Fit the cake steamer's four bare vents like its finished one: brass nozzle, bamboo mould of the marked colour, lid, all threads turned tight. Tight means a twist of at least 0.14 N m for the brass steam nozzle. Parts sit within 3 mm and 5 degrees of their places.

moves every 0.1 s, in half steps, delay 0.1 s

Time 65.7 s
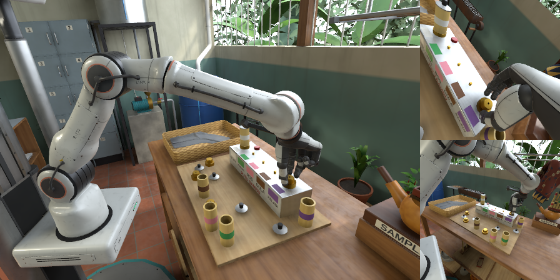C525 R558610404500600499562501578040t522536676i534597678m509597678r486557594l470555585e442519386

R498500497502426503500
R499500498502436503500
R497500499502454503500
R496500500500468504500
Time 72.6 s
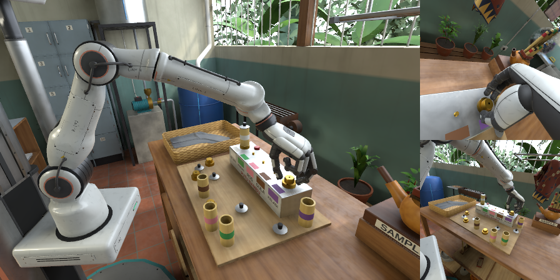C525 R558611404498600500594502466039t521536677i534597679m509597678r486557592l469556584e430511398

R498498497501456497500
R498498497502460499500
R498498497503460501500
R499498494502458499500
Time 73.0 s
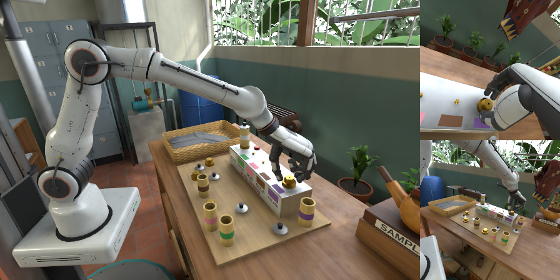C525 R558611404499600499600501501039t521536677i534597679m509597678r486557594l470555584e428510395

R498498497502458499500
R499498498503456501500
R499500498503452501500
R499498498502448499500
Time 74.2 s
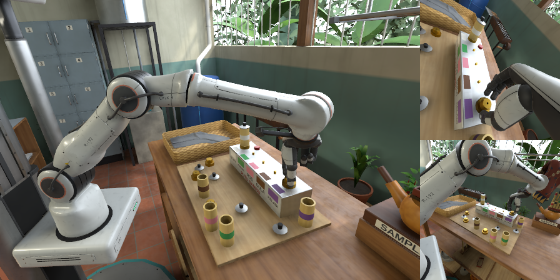C525 R559610404501600499516500599039t521536677i534597679m509597678r486557594l470555584e457535384

R497500499499470503500
R496500500499486503500
R496498500
hold
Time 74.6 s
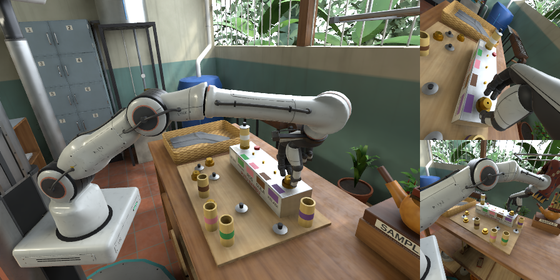C525 R559610404501600499497501600039t521536677i534597679m509597678r486557594l470555584e462541384

hold
Rt500505500i499493499m500496500
R497498499500502500500
Rt500505500i500494500m500495500
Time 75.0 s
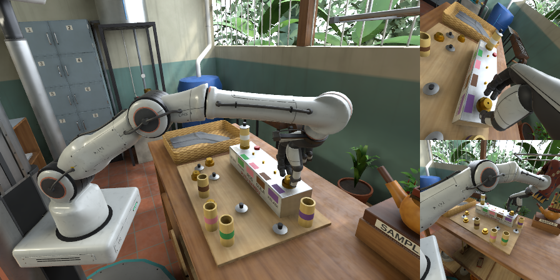C525 R558611404500600499497501600037t521537677i534596678m509596678r486557594l470555584e462542384

Rt500504500i500496500m500495500
R497500499500502500500t500504500i500496500m500495500
Rt500504500i500494500m500495500
R497498499t500502500i500499500m500499500
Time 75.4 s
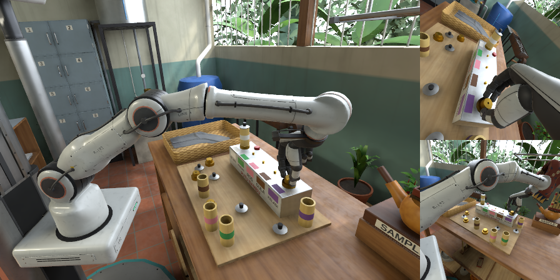C525 R558611404500600499498501600026t521542677i534589678m509590678r486557594l470555584e462542384

R497498499500502500500t501508498i499497499m499497499r500500497l500501498
Rt501514496i499495498m499495498r500500496l501501496
R499500498502504499500t502516495i499493497m499494497r500500496
R498498501502514499500t502516496i499491498m500492497r500500496l501501496
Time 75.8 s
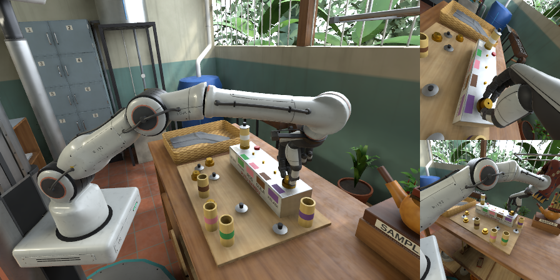C525 R558611404500600499500501600023t521544677i534588678m509589678r486557591l470556582e461541384

R498498501500526500500r500500496l501501496
R498498501500544500500r500501496
R499498498501562497500r500501496l500501497
R497498499501574497500r500501496l500501497
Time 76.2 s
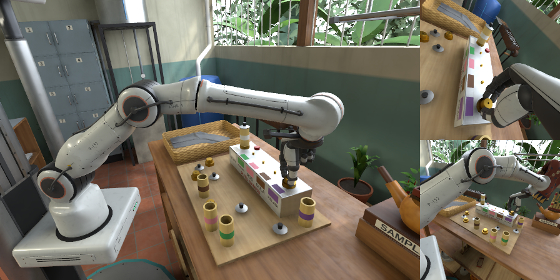C525 R558611404499600500520500598022t521544677i534587678m509588678r486557586l470557578e456533384

R497498499501580497500
R500498500501576497500r500501496l500501497
R498498501498572497500
R498498501498566497500
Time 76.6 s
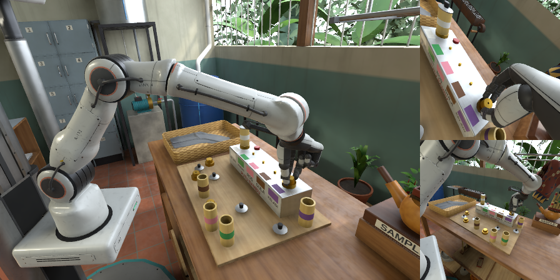C525 R558611404498600501575500566022t521544677i534587678m509588678r486558582l469559574e438516388

R498498501498556497500r499502499l500501499
R500498500499550498500
R499498498499546498500
R497498499497542499500
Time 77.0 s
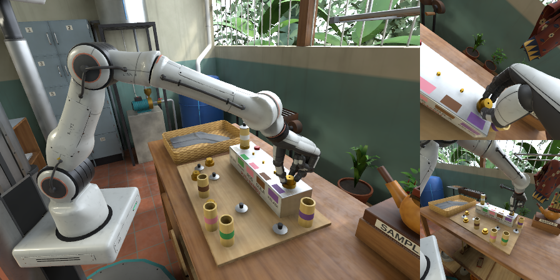C525 R558611404499600502594500534022t521544677i534587678m509588678r486560580l469560572e432512391

R498498501497540499500
R500498500497540499500
R498498501497540499500
R498498501497540499500
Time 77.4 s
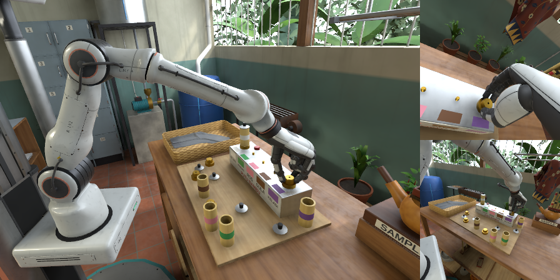C525 R558611404500600501600500499022t521544677i534587678m509588678r486560580l469560572e428510395

R500498500497542499500
R500498500498546501500
R497498499498554501500
R500498500497562499500
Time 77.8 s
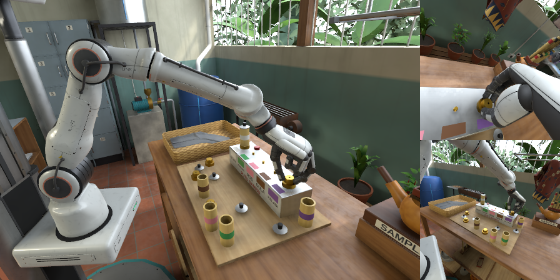C525 R558611404500600501595500470022t521544677i534587678m509588678r486560580l469560572e429510397

R500498500497572499500
R500498500498582501500
R500498500498584501500
R498498501497584502500
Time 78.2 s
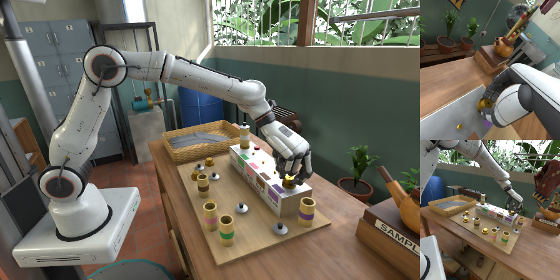C525 R558611404501600501567500425022t520544677i534587678m509588678r486560580l469560572e435515403

R498498501499582503500
R499498498499574503500t504516495r500501499
R497498499499566503500
R498498501499550503500
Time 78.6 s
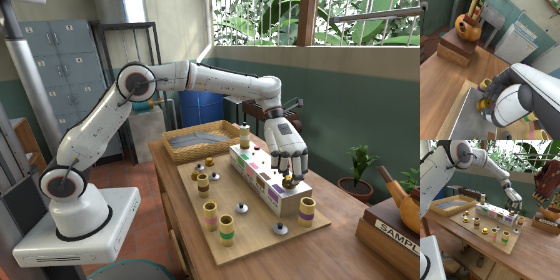C525 R559611404502600500512500401022t521544677i534586678m509588678r486560580l469560572e450528410

R497498499501532502500
R497498499501514502500
R497498499501504502500
hold
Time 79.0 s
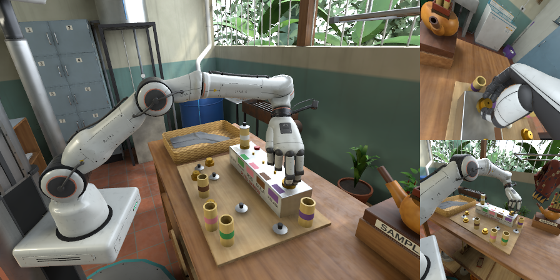C525 R559611404501600499486499401022t522544676i534587679m509588678r486561579l469560572e457538412

hold
Rt501509498i499495499m500496499
Rt500502500i500499500m500499500
R497498499500502500500t500499500i500501500m500501500
R497498499500500500500t500499500i500501500m500501500
